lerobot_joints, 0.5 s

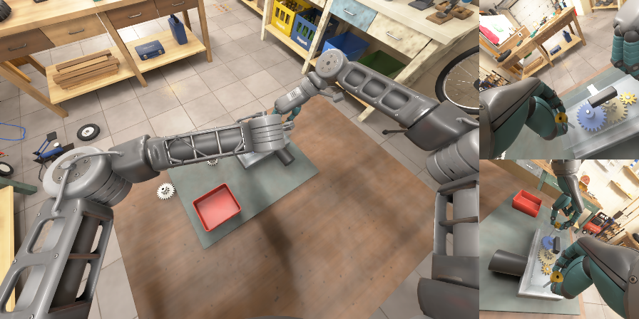R joints 91 45 -95 73 128 -74 -74, 589 -220 109, -1 0 -100, -9 100 0, 16, tips 14 31 124, 24 63 126, 6 62 125, -10 42 59. L joints 85 7 -88 93 51 -106 109, 515 -59 110, -1 -1 -100, -88 -47 1, 16, tips 15 -30 124, 24 -62 125, 6 -61 124, -10 -43 55. Torso joints 375. Base. Head -8 64. Camera 222 -9 598, 44 -6 -90, -13 -99 0
{"right_j1.pos": 91.0, "right_j2.pos": 45.1, "right_j3.pos": -95.4, "right_j4.pos": 72.7, "right_j5.pos": 127.6, "right_j6.pos": -73.8, "right_j7.pos": -74.0, "right_grip.pos": 17, "right_thumb_x.pos": 14.3, "right_thumb_y.pos": 30.7, "right_thumb_z.pos": 124.1, "right_index_x.pos": 24.0, "right_index_y.pos": 62.8, "right_index_z.pos": 126.0, "right_middle_x.pos": 6.4, "right_middle_y.pos": 61.6, "right_middle_z.pos": 124.7, "right_ring_x.pos": -10.0, "right_ring_y.pos": 41.6, "right_ring_z.pos": 59.4, "left_j1.pos": 84.5, "left_j2.pos": 6.7, "left_j3.pos": -87.8, "left_j4.pos": 93.2, "left_j5.pos": 50.7, "left_j6.pos": -105.5, "left_j7.pos": 109.4, "left_grip.pos": 17, "left_thumb_x.pos": 15.0, "left_thumb_y.pos": -30.5, "left_thumb_z.pos": 123.7, "left_index_x.pos": 23.6, "left_index_y.pos": -61.9, "left_index_z.pos": 124.9, "left_middle_x.pos": 5.8, "left_middle_y.pos": -60.8, "left_middle_z.pos": 124.1, "left_ring_x.pos": -9.9, "left_ring_y.pos": -42.9, "left_ring_z.pos": 55.5, "t1.pos": 374.5, "forward.pos": 0.0, "left.pos": 0.0, "turn_left.pos": 0.0, "pan.pos": -7.7, "tilt.pos": 63.7}

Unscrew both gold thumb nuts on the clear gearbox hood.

{"right_j1.pos": 90.5, "right_j2.pos": 21.0, "right_j3.pos": -96.9, "right_j4.pos": 42.0, "right_j5.pos": 120.4, "right_j6.pos": -113.7, "right_j7.pos": -134.4, "right_grip.pos": 1, "right_thumb_x.pos": 15.4, "right_thumb_y.pos": 33.6, "right_thumb_z.pos": 122.9, "right_index_x.pos": 23.1, "right_index_y.pos": 57.3, "right_index_z.pos": 123.9, "right_middle_x.pos": 5.8, "right_middle_y.pos": 58.6, "right_middle_z.pos": 123.8, "right_ring_x.pos": -10.0, "right_ring_y.pos": 43.0, "right_ring_z.pos": 56.1, "left_j1.pos": 96.6, "left_j2.pos": -12.6, "left_j3.pos": -104.1, "left_j4.pos": 57.6, "left_j5.pos": 91.9, "left_j6.pos": -115.4, "left_j7.pos": 159.0, "left_grip.pos": 1, "left_thumb_x.pos": 15.7, "left_thumb_y.pos": -43.9, "left_thumb_z.pos": 119.9, "left_index_x.pos": 22.5, "left_index_y.pos": -55.9, "left_index_z.pos": 122.9, "left_middle_x.pos": 5.9, "left_middle_y.pos": -56.7, "left_middle_z.pos": 123.1, "left_ring_x.pos": -9.9, "left_ring_y.pos": -42.1, "left_ring_z.pos": 56.0, "t1.pos": 373.7, "forward.pos": 0.0, "left.pos": 0.0, "turn_left.pos": 0.0, "pan.pos": -7.7, "tilt.pos": 63.7}
